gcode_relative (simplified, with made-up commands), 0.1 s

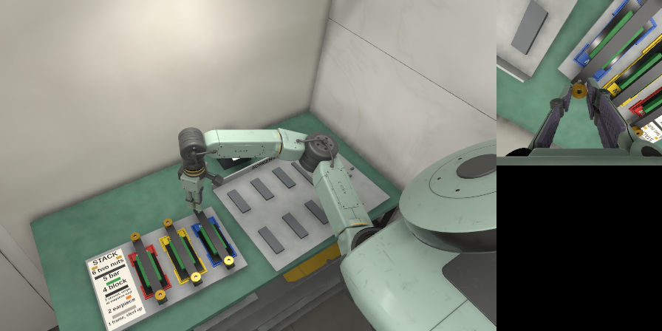R 717 210 100, 0 0 -100, -65 76 0, 26. Base. Camera 62 479 1021, 56 -39 -73, -53 -84 4

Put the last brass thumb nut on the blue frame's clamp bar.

G91 G1 X-0.3 Y0.0 Z-6.0 A0.0 B0.0 C0.0 S24.1
